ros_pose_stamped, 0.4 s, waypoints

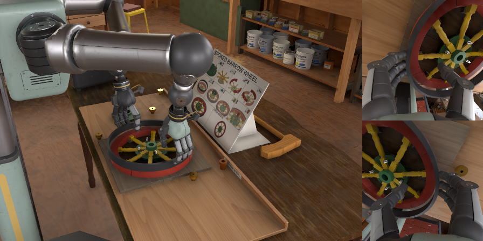R 416 -163 854, -6 19 -98, 34 -92 -19, 66, tips 0 -42 145, 23 40 146, 0 41 146, -23 40 146. L 336 63 852, 7 -20 -98, 35 -91 21, 66, tips 0 42 145, 23 -40 147, 0 -41 146, -23 -40 146. Base. Camera 20 -1168 1587, 34 80 -49, 92 -40 0
right_pose: {position: {x: 0.4165, y: -0.1628, z: 0.8541}, orientation: {x: -0.980, y: -0.176, z: 0.013, w: 0.097}}
right_gripper: {position: 0.0659}
right_thumb: {thumb_x: 0.0000, thumb_y: -0.0421, thumb_z: 0.1447}
right_index: {index_x: 0.0230, index_y: 0.0400, index_z: 0.1464}
right_middle: {middle_x: 0.0000, middle_y: 0.0415, middle_z: 0.1464}
right_ring: {ring_x: -0.0230, ring_y: 0.0400, ring_z: 0.1464}
left_pose: {position: {x: 0.3361, y: 0.0631, z: 0.8515}, orientation: {x: 0.978, y: 0.178, z: 0.015, w: 0.107}}
left_gripper: {position: 0.0656}
left_thumb: {thumb_x: 0.0000, thumb_y: 0.0420, thumb_z: 0.1449}
left_index: {index_x: 0.0230, index_y: -0.0399, index_z: 0.1466}
left_middle: {middle_x: 0.0000, middle_y: -0.0413, middle_z: 0.1465}
left_ring: {ring_x: -0.0230, ring_y: -0.0402, ring_z: 0.1463}
base: {forward: 0.0000, left: 0.0000, turn_left: 0.000}

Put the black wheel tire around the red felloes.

right_pose: {position: {x: 0.4181, y: -0.1500, z: 0.8522}, orientation: {x: -0.978, y: -0.179, z: 0.015, w: 0.110}}
right_gripper: {position: 0.0510}
right_thumb: {thumb_x: 0.0000, thumb_y: -0.0428, thumb_z: 0.1447}
right_index: {index_x: 0.0230, index_y: 0.0291, index_z: 0.1450}
right_middle: {middle_x: 0.0000, middle_y: 0.0125, middle_z: 0.1414}
right_ring: {ring_x: -0.0230, ring_y: 0.0239, ring_z: 0.1438}
left_pose: {position: {x: 0.3479, y: 0.0525, z: 0.8561}, orientation: {x: 0.976, y: 0.180, z: 0.020, w: 0.121}}
left_gripper: {position: 0.0506}
left_thumb: {thumb_x: 0.0000, thumb_y: 0.0417, thumb_z: 0.1450}
left_index: {index_x: 0.0230, index_y: -0.0266, index_z: 0.1449}
left_middle: {middle_x: 0.0000, middle_y: -0.0134, middle_z: 0.1414}
left_ring: {ring_x: -0.0230, ring_y: -0.0249, ring_z: 0.1438}
